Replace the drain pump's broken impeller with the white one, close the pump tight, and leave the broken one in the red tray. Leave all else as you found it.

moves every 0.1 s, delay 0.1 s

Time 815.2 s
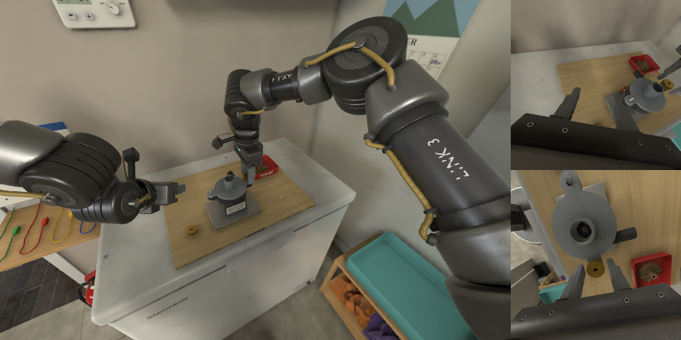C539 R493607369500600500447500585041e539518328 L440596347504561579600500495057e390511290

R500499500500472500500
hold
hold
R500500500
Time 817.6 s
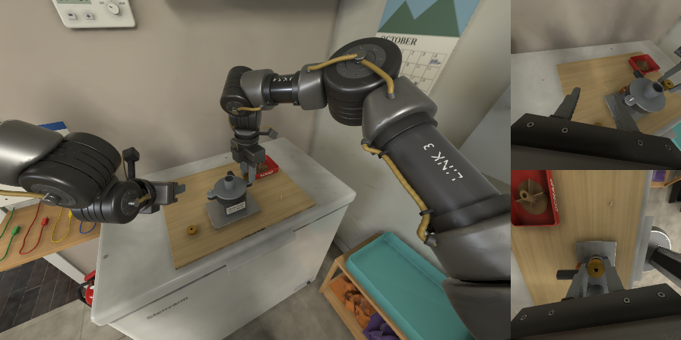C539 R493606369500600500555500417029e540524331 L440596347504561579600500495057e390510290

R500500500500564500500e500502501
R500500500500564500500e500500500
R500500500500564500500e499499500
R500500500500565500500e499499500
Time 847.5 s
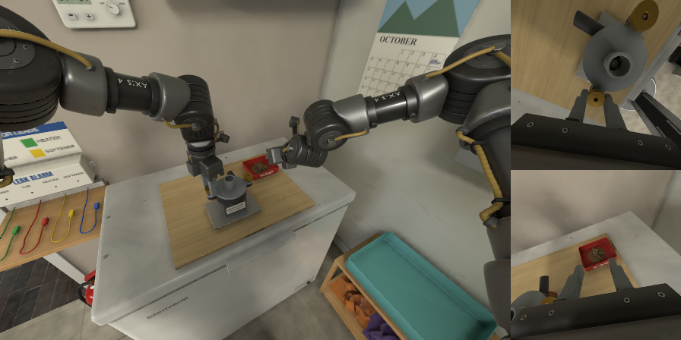C539 R515596388475557578595500530046e586522329 L464606354500600500552500414029e430513304

L500501500500559500500e500500500
L500501500500559500500e499502501
L500501500500558500500
L500501500500558500500
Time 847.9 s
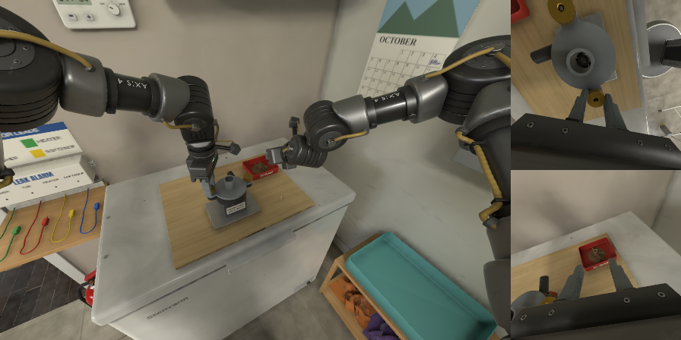C539 R515596388475557578595500530046e586522329 L464606354500600500484500401029e430513304

L500501500500554500500
L500501500500536500500
hold
L500501500500503500500
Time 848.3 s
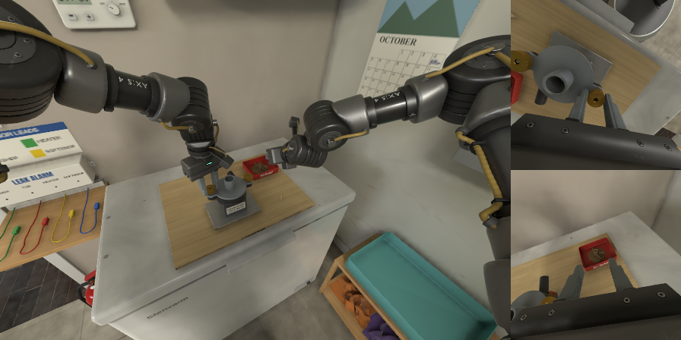C539 R515596388475557578595500530046e586522330 L464606354500600500424500435029e432510303

hold
hold
L500501500500500500512
hold
hold
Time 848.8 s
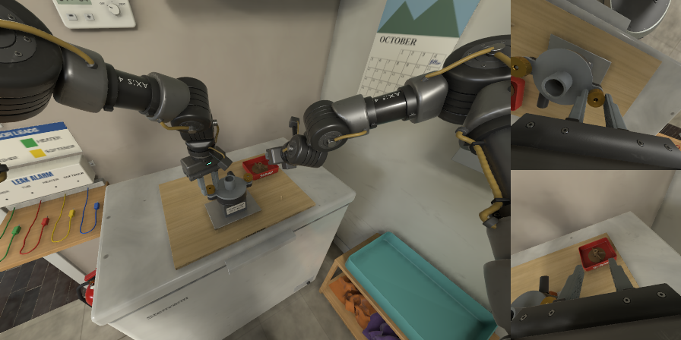C539 R515596388475557578595500530046e586522329 L464606354500600500422500438030e433510302

L500501500500499500500
L500500500
hold
L500499500500487500500
L500499500500464500500
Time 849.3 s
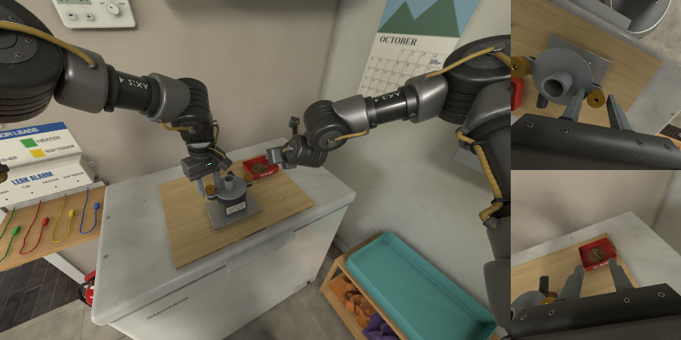C539 R515596388475557578595500530046e586522329 L464607354500600500422500437041e433510302

L500500500500444500500
L500500500500437500500
L499500500500436500500
L500500500500436500500
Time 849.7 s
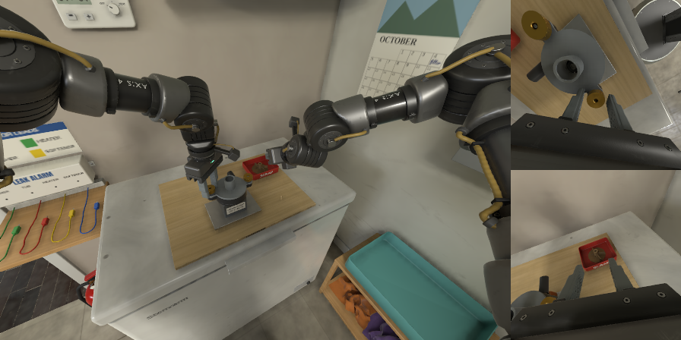C539 R515596388475557578595500530046e586522329 L464607354500600500474500403041e430514304

L500500499500436500500
L500499500500437500500
L500500500500436500500
L500500500500436500500e497508503
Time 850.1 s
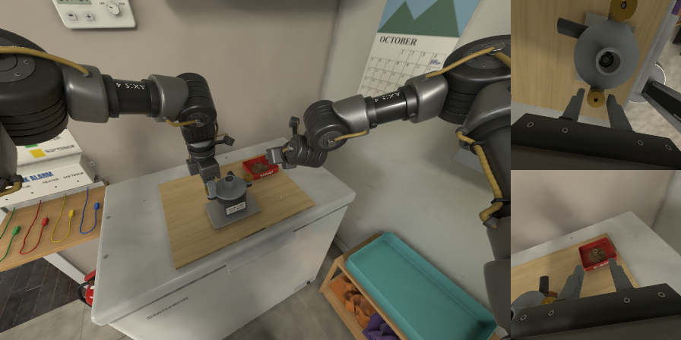C539 R515596388475557578595500530046e586522329 L464606354500600500558500418041e426519307

L500500499500436500500e499503501
L500499499500436500500e500500500
L500499499500437500500e500500500
L500500500500436500500e501499500
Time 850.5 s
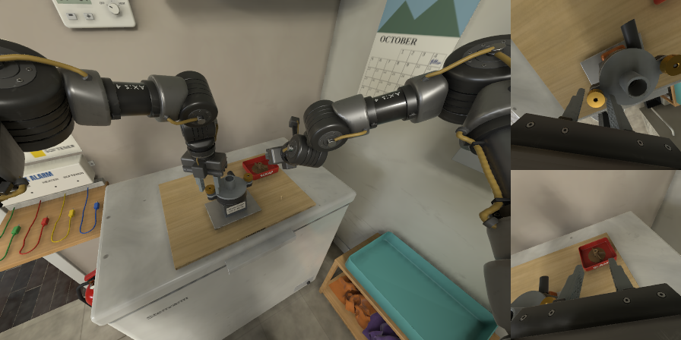C539 R515596388475557578595500530046e586522329 L464606354500600500600500492041e425521308

L500500500500437500500e501499500
L500500500500436500500e500500500
L500500500500436500500e500500500
L500500500500437500500e499502501
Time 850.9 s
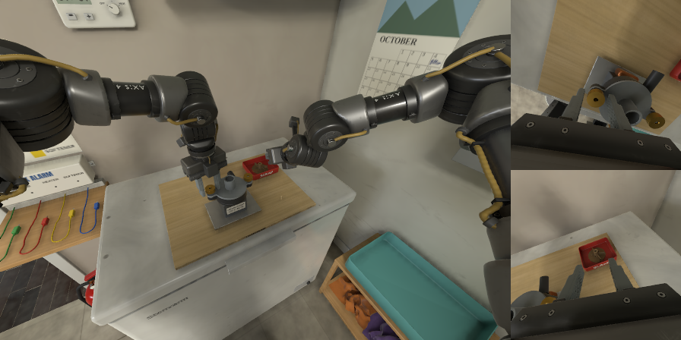C539 R515596388475557578595500530046e586522329 L464606354500600500570500572041e425521308

L500500500500436500500e500500500
L500500500500436500500e501500500
L499500500500436500500e500500500
L500500500500436500500e500500500
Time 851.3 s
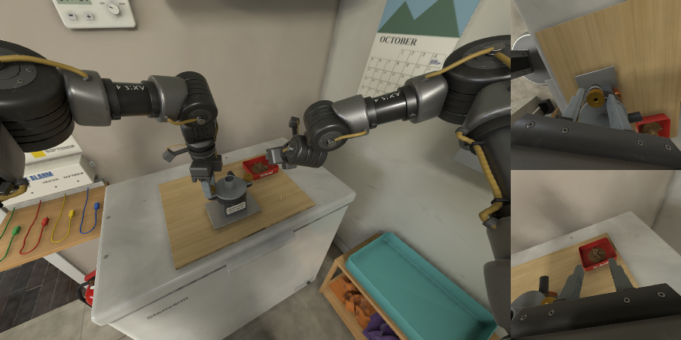C539 R515596388475557578595500530046e586522329 L464606354500600500490500600041e425522308

L500500499500436500500e500498499
L500500499500437500500e499501500
L500499500500437500500e499501500
L500500500500436499500
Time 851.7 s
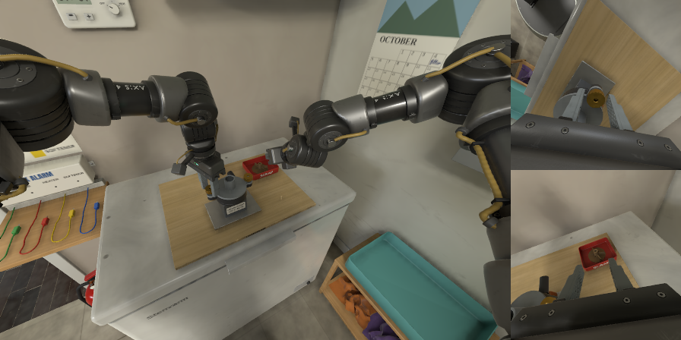C539 R515596388475557578595500530046e586522329 L464606354500600500418500557041e425521308

L500500500500449500460e497506502
L500500500500472500500
L500500500500491500500
hold
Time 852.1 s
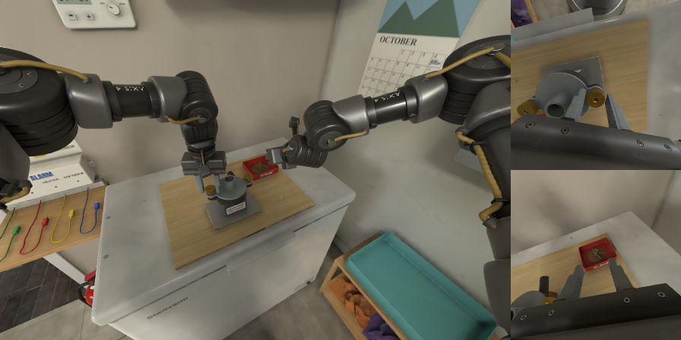C539 R515596388475557578595500530046e587522329 L464607354500600500400500493030e425523308

hold
hold
L500500500500514500500
L500500500500537500500
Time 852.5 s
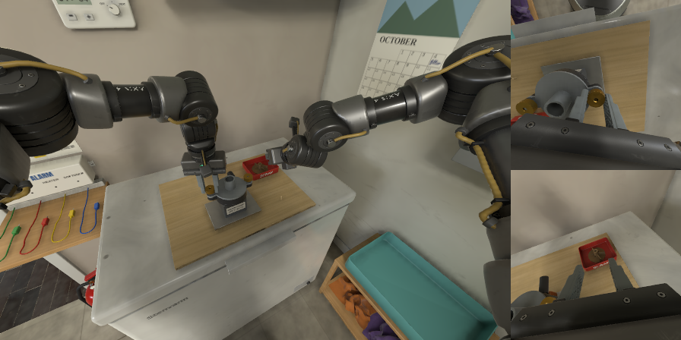C539 R515596388475557578595500530046e586522329 L464607354500600500400500493029e425524308

L500500500500555500500e504488495
L500500499500563500500
L500500499500564500500
L500500499500563500500e508485494
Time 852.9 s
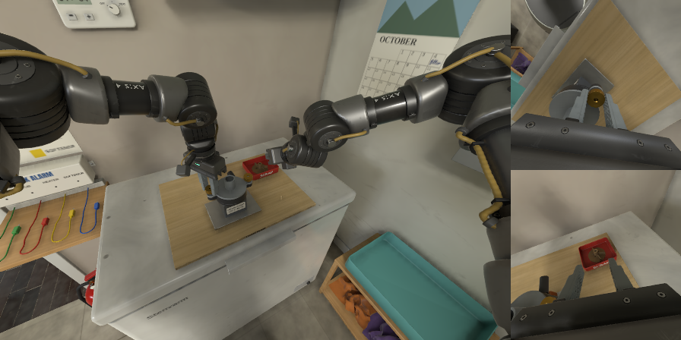C539 R515596388475557578595500530046e586522329 L464606354500600500421500561029e426520307

L500500500500564500500
L500500500500563500500
L500500500500564500500e506492496
L500500500500564500500e502497499
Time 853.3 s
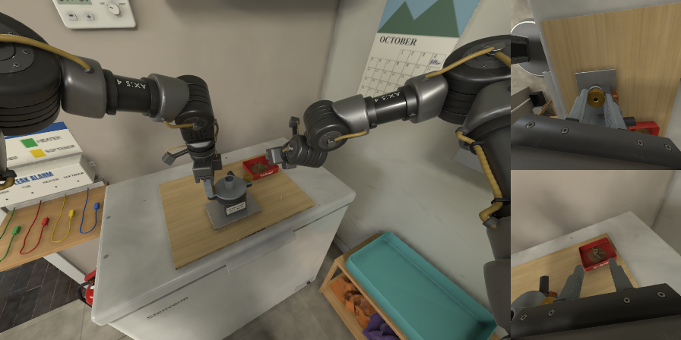C539 R515596388475557578595500530046e586522329 L464606354500600500496500600029e429514305

L500500500500564500500e501500500
L500500500500564500500e501500500
L500500500500564500500e502499499
L500500500500564500500e500500500
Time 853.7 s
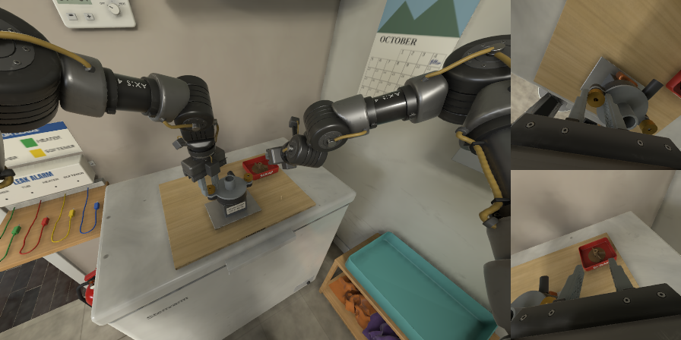C539 R515596388475557578595500530046e586522329 L464606354500600500574500567029e430513304

L500500500500563500500e500500500
L500500500500564500500e500500500
L500500500500564500500e501500500
L500500500500563500500e500500500
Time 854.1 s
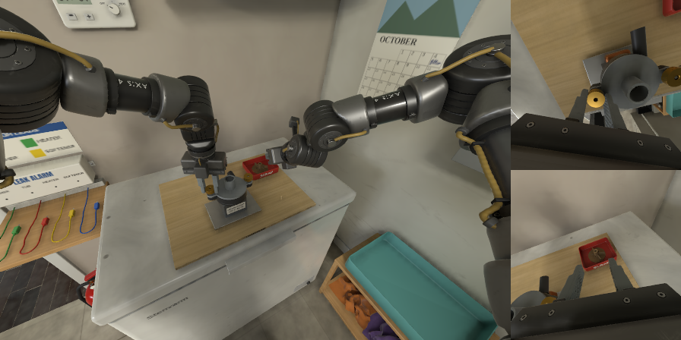C539 R515596388475557578595500530046e586522329 L464606354500600500599500486029e430513304

L500500500500564500500e499501500
L500500500500564500500e499500500
L500500500500564500500e499499499
L500500500500564500500e500499499
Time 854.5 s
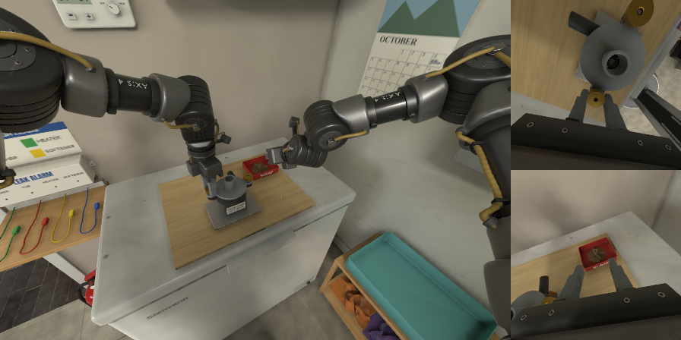C539 R515596388475557578595500530046e586522329 L464607354500600500553500415029e430514304

L500500500500563500500e499500500
L500500500500565500500e498501500
L500500500500564500500
L500500500500564500500
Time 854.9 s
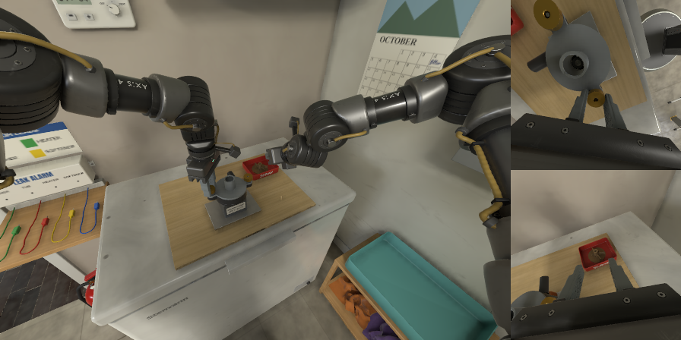C539 R515596388475557578595500530046e587522329 L464606354500600500459500409029e430513304

L500500500500550500500
L500500500500527500500
L500500500500509500500
hold
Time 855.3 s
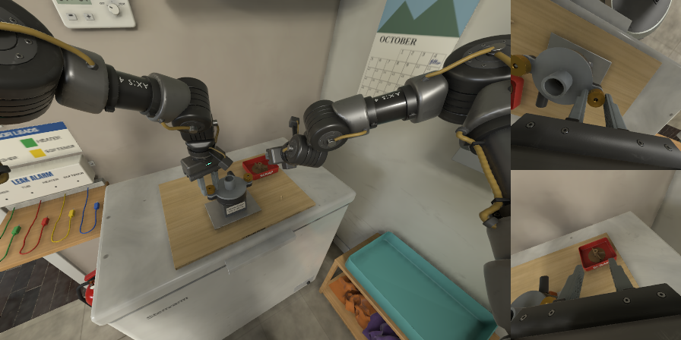C539 R515596388475557578595500530046e586522329 L464606354500600500423500436029e432510303

hold
L500500500500500500512
hold
hold
hold
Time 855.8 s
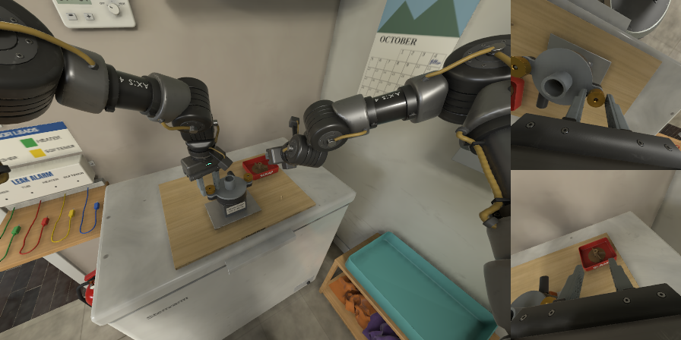C539 R515596388475557578595500530046e586522329 L464607354500600500422500437041e432510303

L500500499500496500500
L500500499500475500500
L500500500500453500500
L500500500500440500500
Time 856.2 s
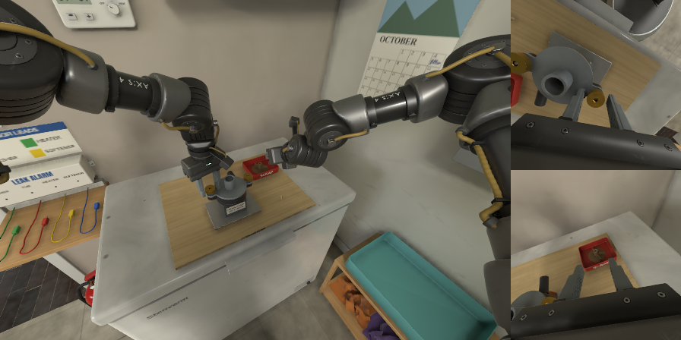C539 R515596388475557578595500530046e586522329 L464607354500600500430500428041e432511303

L500500500500437500500
L500500500500437500500
L500500500500436500500
L499500500500435500500
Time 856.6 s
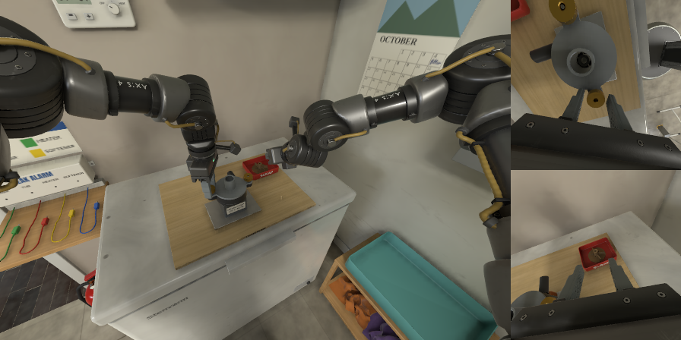C539 R515596388475557578595500530046e586522329 L464607354500600500506500400041e428516305

L499500500500436500500
L500500500500437500500e496508503
L500500500500437500500e498504502
L501499499500436500500e500501501
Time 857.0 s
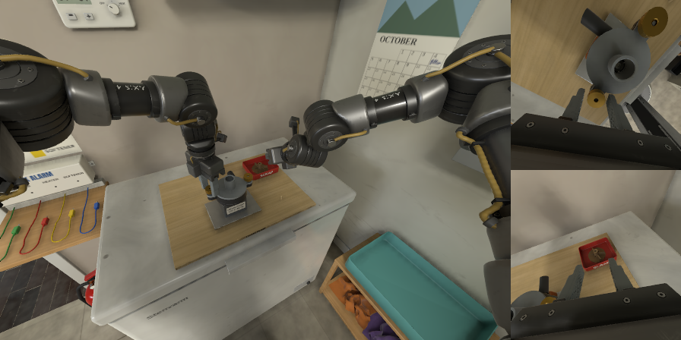C539 R515596388475557578595500530046e587522329 L464607354500600500581500442041e426521308

L500499499500437500500e500500500
L500500499500437501500e501499499
L499500500500436500500e501499500
L500500500500436500500e501499500
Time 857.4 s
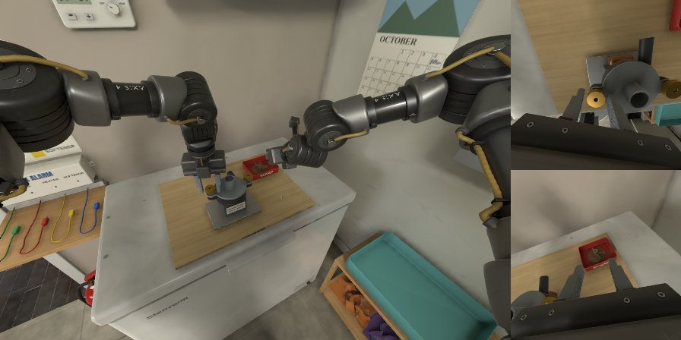C539 R515596388475557578595500530046e586522329 L464606354500600500597500524041e425522308

L500500500500437500500e500499500
L501500500500436500500e500502501
L500500500500436500500e500501500
L500500500500436500500e500500500
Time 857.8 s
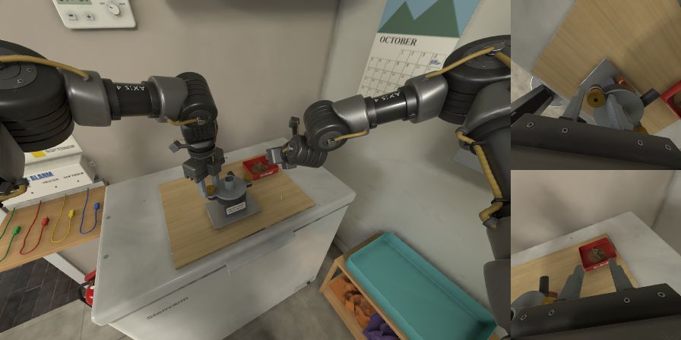C539 R515596388475557578595500530046e586522329 L464607354500600500543500590041e425522308

L499499500500436500500e500500500
L500500499500437500500e500500500
L500500499500436500500e500500500
L500500500500435500500e500500500
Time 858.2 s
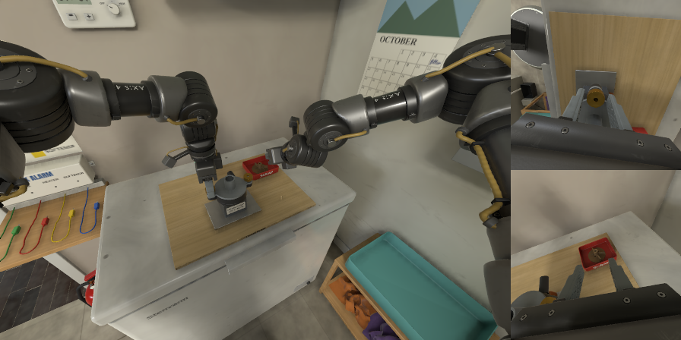C539 R515596388475557578595500530046e586522329 L464606354500600500460500591041e425522308

L500500500500436500500e500500500
L500500500500436500500
L500499500500440500460e496507502
L500500500500460499500
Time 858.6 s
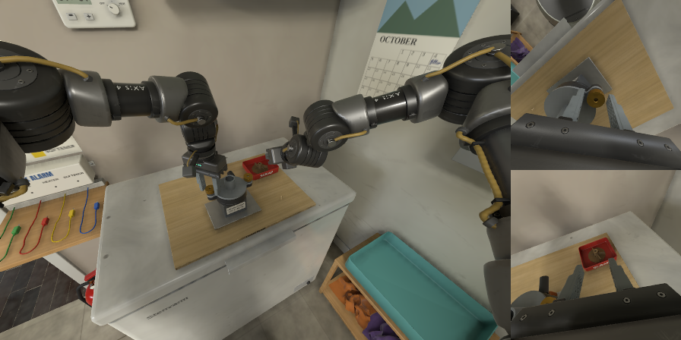C539 R515596388475557578595500530046e586522329 L464607354500600500404500527041e425522308

hold
hold
L500500499500504500500
L500500499500524500500
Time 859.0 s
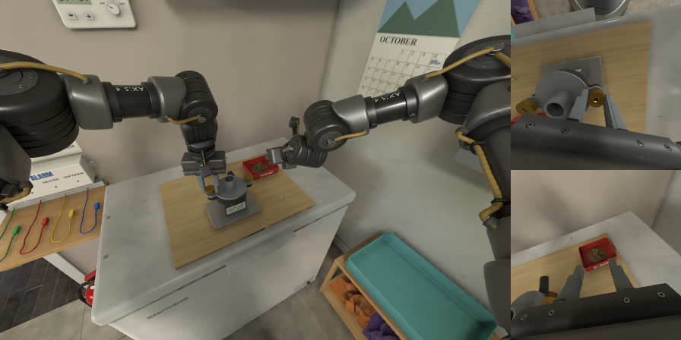C539 R515596388475557578595500530046e586522329 L464607354500600500400500492029e424524309

L500500499500547500500
L500500499500561500500e507486495
L500500499500564500500
L500500499500564500500
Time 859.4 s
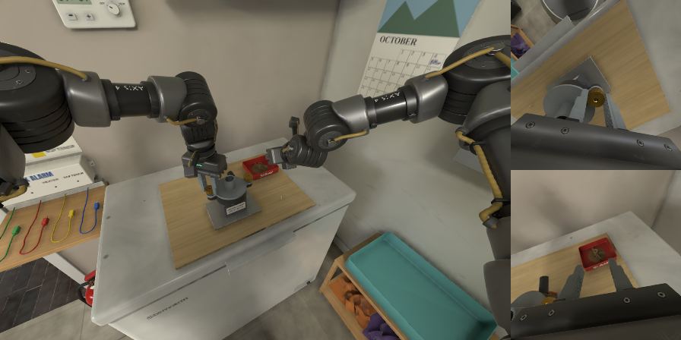C539 R515596388475557578595500530046e586522329 L464607354500600500409500542029e425521307

L500500500500564500500
L500500500500564500500e510485494
L500500500500564500500
L500500500500563500500e507491496
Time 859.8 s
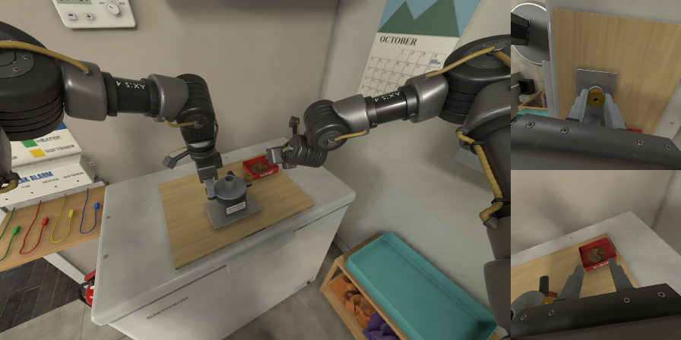C539 R515596388475557578595500530046e586522329 L464607354501600500475500597029e428516305

L499500500500564500500e502498499
L499500500500564500500e500501500
L499500500501564500500e500500500
L500500500501564500500e500499500
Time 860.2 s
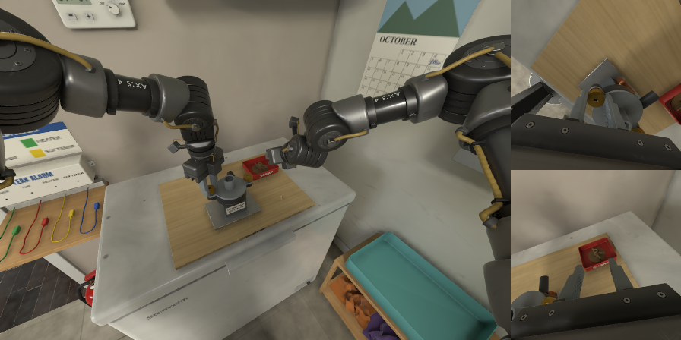C539 R515596388475557578595500530046e586522329 L464607354500600499558500582029e430514304

L500500500501564500500e500499500
L500500500500564500500e500500500
L500500500500564500500e499501500
L500500500500563500500e499500500
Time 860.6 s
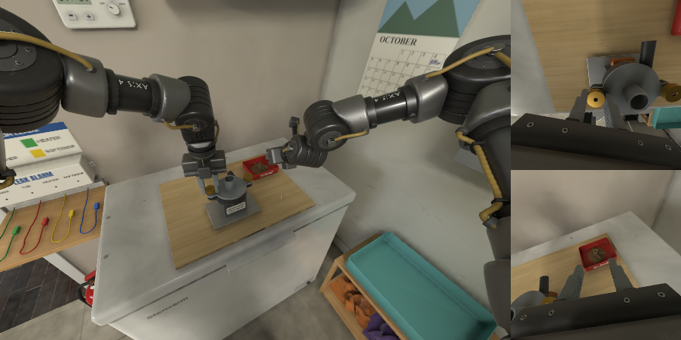C539 R515596388475557578595500530046e586522329 L464607354500600500600500508029e430513304

L500500500500564500500e500500500
L500500500500563500500e499500500
L500500500500565500500e499500500
L500500500500565500500e500499499
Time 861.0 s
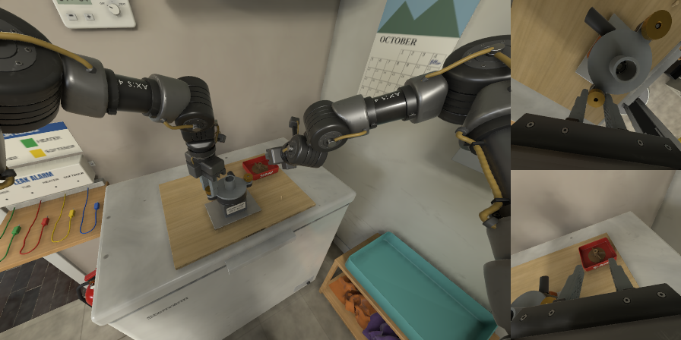C539 R515596388475557578595500530046e586522329 L464607354500600500571500429029e430514304

L500500500500563500500e501499499
L500500500500564500500e500500500
L500500500500564500500e499500500
L500500500500564500500
